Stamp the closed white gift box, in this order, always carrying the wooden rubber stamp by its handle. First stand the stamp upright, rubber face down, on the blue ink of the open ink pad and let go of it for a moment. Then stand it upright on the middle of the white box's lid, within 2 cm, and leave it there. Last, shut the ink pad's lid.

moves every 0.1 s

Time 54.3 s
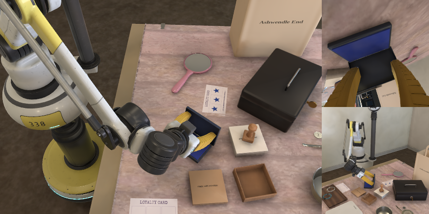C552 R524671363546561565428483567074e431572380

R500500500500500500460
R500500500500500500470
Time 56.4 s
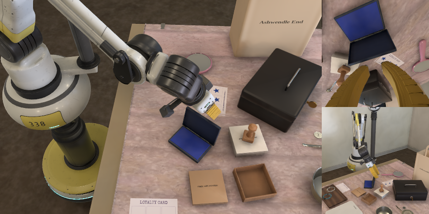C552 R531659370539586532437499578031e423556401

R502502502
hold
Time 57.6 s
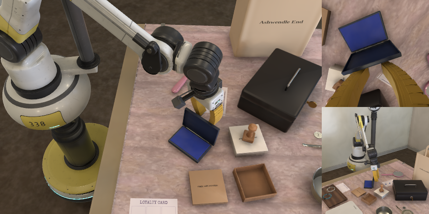C552 R530668369516598513437500578031e430560403

R481495478
R481497477
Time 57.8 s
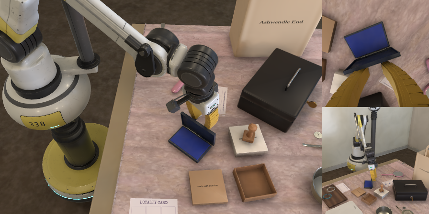C552 R527667365516598513437500578031e428559402

R482502478
R483507480
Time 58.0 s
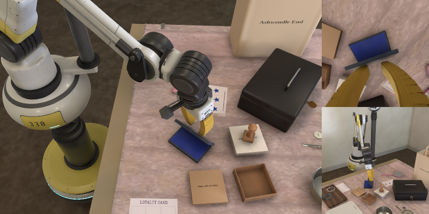C552 R522667360516598513437500578031e427558401

R485513482
R486517483
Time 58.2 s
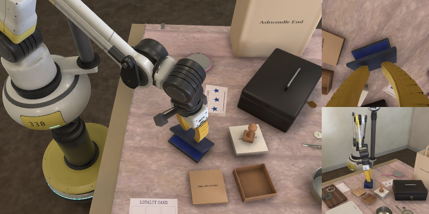C552 R519670356516598513437500578031e426559399

R490516488
R494513493
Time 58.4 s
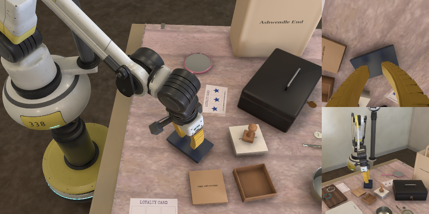C552 R517673353516598513437500578031e426560397

R497510496
R498508497
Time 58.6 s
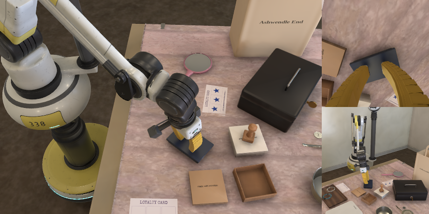C552 R516676352516598513437500578031e427560396

R498507498
R499507499
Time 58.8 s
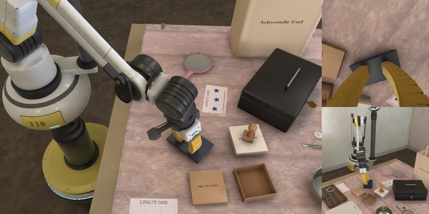C552 R515677352516598513437500578031e427561396

R499507498
R499507498
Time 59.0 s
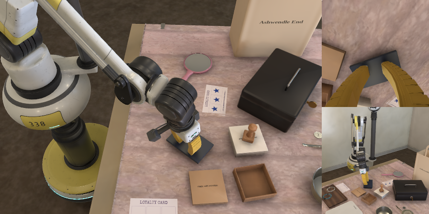C552 R515678352516598513437500578031e428561395

R499507499499500500497
hold
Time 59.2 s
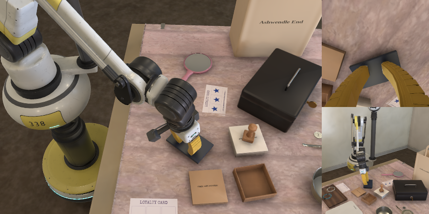C552 R515678352516598512437500578031e428561395

hold
hold
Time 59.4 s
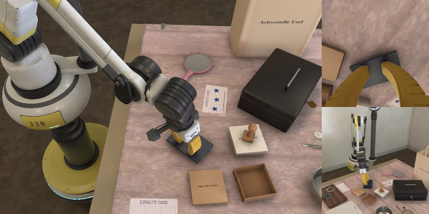C552 R515678352516598512437501578031e428561395

hold
hold
hold
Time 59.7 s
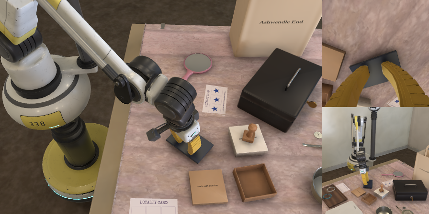C552 R515678352516598512437501578031e428561395

R499497498501500500540
R499486498501500500540
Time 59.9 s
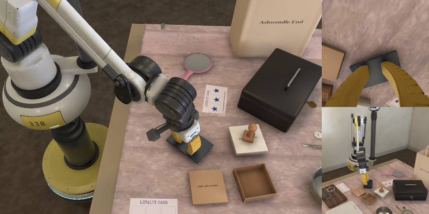C552 R515678351516598512437500578030e427561395

R499469498500500500540
R497456499499500500540
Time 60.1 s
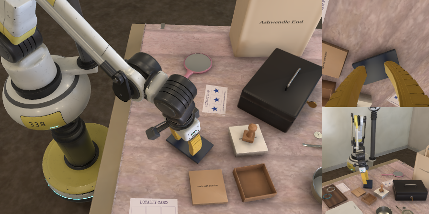C552 R515672351516598513437500578058e425559397

R496452498500500500540
R496455497500500500539
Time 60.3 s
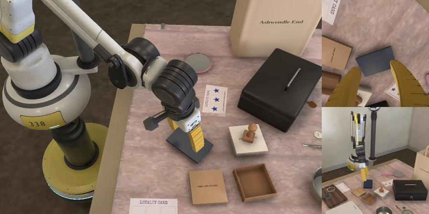C552 R514662350515598512437500578072e421556399

R497465497
R497477498
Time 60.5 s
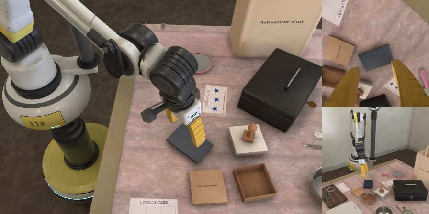C552 R513654350515598512437500578087e418554401

R499489498
R500497499
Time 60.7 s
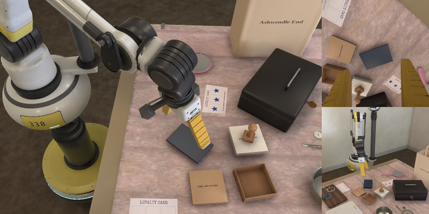C552 R512651349515598512437500578111e417553402

hold
hold
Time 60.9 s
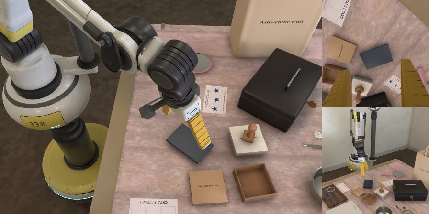C552 R513651349515598512437500578111e417553402

hold
hold
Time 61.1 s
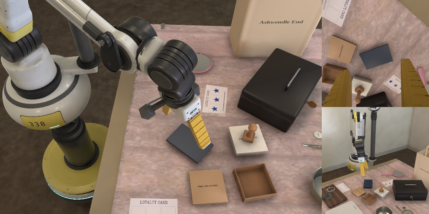C552 R513651349515598512437500578111e417553402

hold
hold
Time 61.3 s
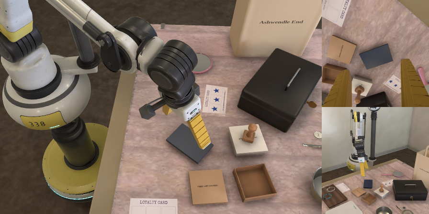C552 R513651349516598512437500578111e417553402

hold
hold
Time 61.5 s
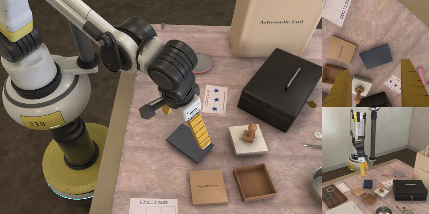C552 R513651349516598512437500578111e417553402

done
